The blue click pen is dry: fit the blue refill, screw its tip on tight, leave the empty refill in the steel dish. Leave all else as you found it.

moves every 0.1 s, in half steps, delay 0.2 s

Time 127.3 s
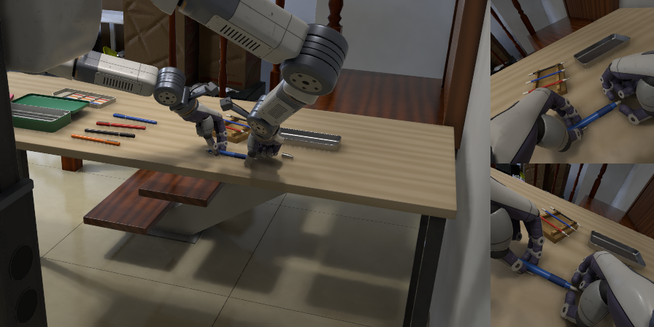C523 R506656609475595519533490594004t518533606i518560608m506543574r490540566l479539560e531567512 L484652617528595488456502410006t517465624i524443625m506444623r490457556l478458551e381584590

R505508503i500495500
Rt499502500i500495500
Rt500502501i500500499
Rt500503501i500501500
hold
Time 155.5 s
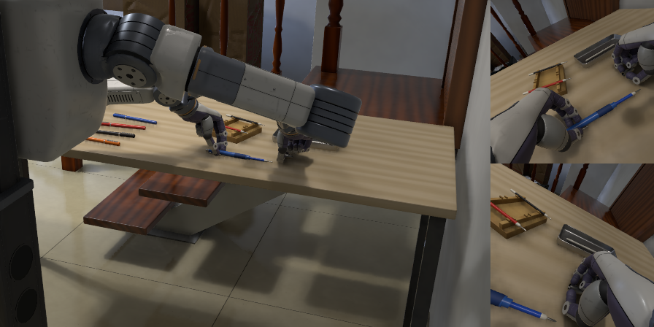C523 R527656615488598517542490590001t517534606i519558609m506543574r490540566l479539559e538590506 L484652617529595488456502410006t517464624i524443625m506444623r490457556l478458551e376612602

Rt503523486i504481486m500500497
Rt503521487m500500497r500500497l501500497
Rt503522486i505479485m500500497r500500497l501501498
Ri504478485m500500497l501501498
Rm500500497r500500497l500500498
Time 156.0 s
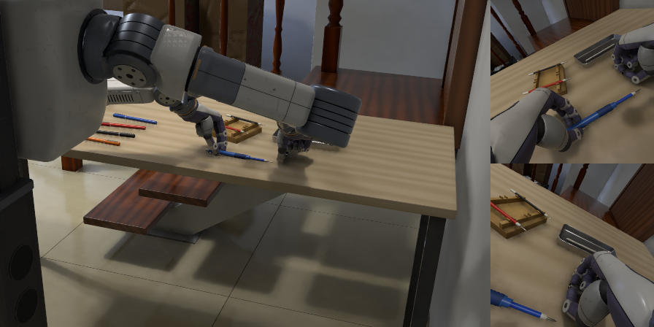C523 R527656615488598516542490590000t518537605i519557607m506543570r490540562l479540556e538590506 L484652617529595488456502410006t517464624i524443625m506444623r490457556l478458551e376612602

Rm500500497l500500498
Rm500500497r500501497l500500498
R502502497499496502500
R500498486501490503500m500501498r500501498l500501498
R499498473499488502500
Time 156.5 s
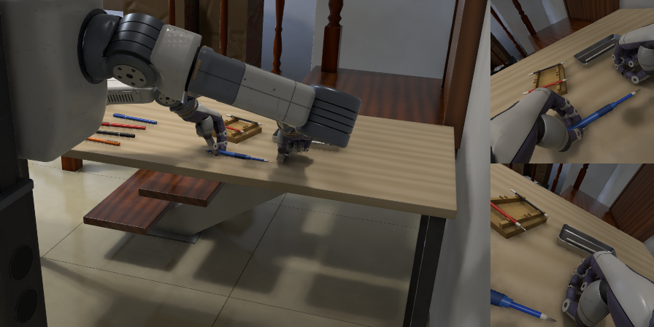C523 R527656615488598516541490590000t519536606i519556608m506543565r490541558l479540553e538589506 L484652617529595488456502410006t517464624i524443625m506444623r490457556l478458551e376612602

R497502462499488502500m500501498r499501499
R492504458500490500500
R488508460
R480510476r500501499
R470508499501500498500
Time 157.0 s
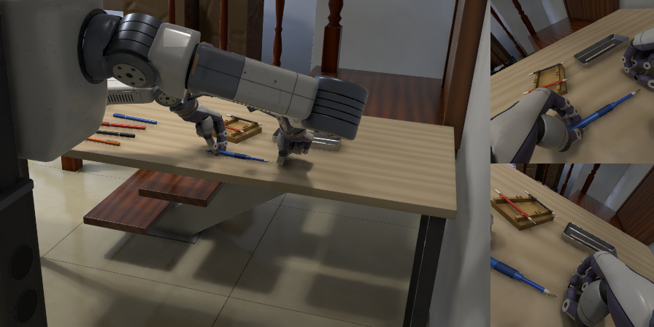C523 R526655606486598516533490594000t519537606i519556608m506545563r490542557l478541551e539584499 L484652617529595488456502410006t517464624i524443625m506444623r490457556l478458551e376612602

R464506514501500496500
R463506518
R463506518499502497500
R462506517501502496500
R464504517501500496500e495520521
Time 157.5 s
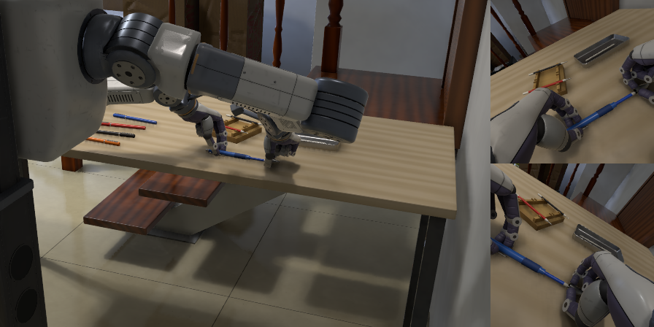C523 R516656605489598516533488594000t519537606i519556608m506545563r490543556l478541551e538587500 L484652617529595488456502410006t517464624i524443625m506444623r490457556l478458551e376612602

R464504517501500496500e495518521
R475504515
hold
hold
hold
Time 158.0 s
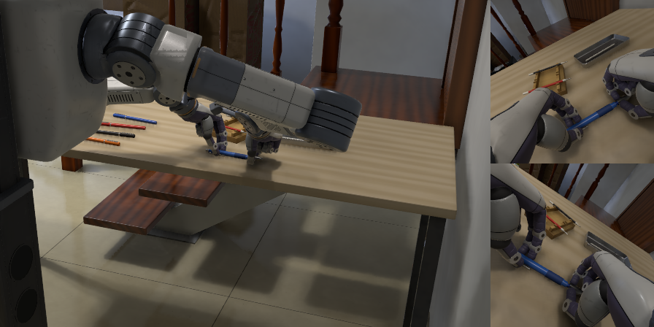C523 R507656608493598517533486593000t519537606i519556608m506545563r490543556l478541551e537591504 L484652617529595488456502410006t517464624i524443625m506444623r490457556l478458551e376612602

R504504505
R503504507498500499500
R500506507
R498508506
R499508504
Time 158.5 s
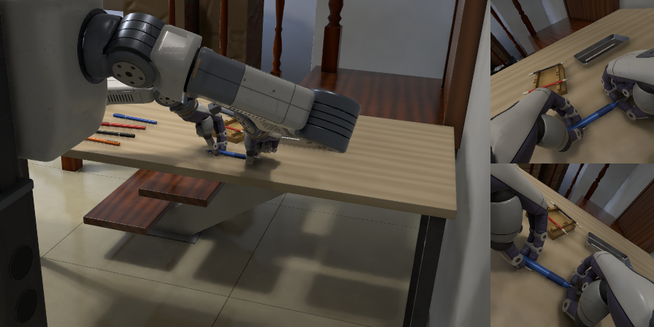C523 R507656609493598517533486593000t519537606i519556608m506545563r490543556l478541551e537592504 L484652617529595488456502410006t517464624i524443625m506444623r490457556l478458551e376612602

R496508502
R497506501
R497506498
R501504498
R502502501
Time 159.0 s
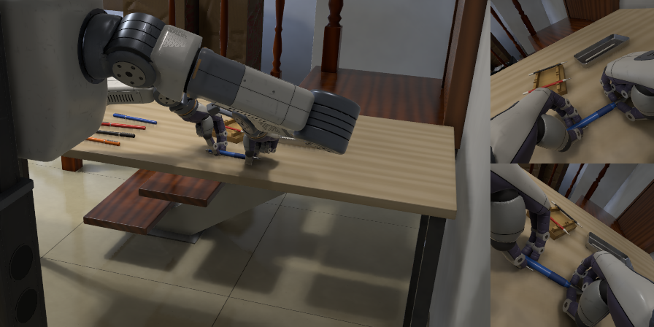C523 R506656608493598517533486593000t519537606i519557608m506545563r490543556l478541551e537592504 L484652617529595488456502410006t517464624i524443625m506444623r490457556l478458551e376612602

R501500506
R500502510 Lt500479493
R500504510t502521485i505478483
R500504507
R498504503
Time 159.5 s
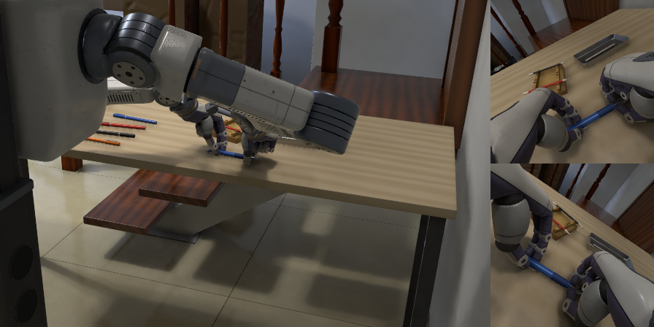C523 R506656609493598517533486594000t519537606i519556608m506545563r490543556l478541551e537593505 L484652617529595488456502410006t517464624i524443625m506444623r490457556l478458551e376612602

R497502505 Lt500481493
Lt499482493i498508497m499506499
Lt499482494m499505499
R497502505 Lt499483494
Lt500481493m500506499
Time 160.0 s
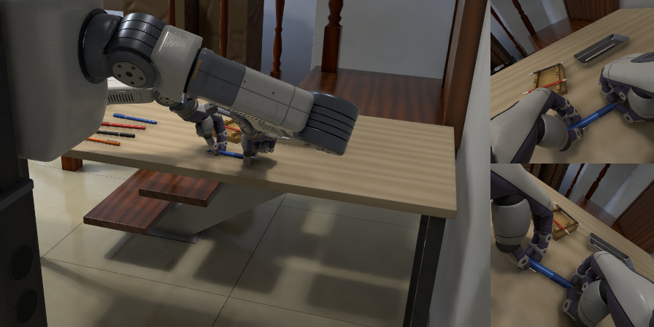C523 R506656609493598517533486593000t518537606i518556608m506545563r490543556l478541551e536593505 L484652617528595488456502410006t517464624i524443625m506444623r490457556l478458551e376612602

Lt500480493i498509497m500507499
Lt500479492i498510496
hold
Rt501512493i503488492
R502502504t500501500i500499500
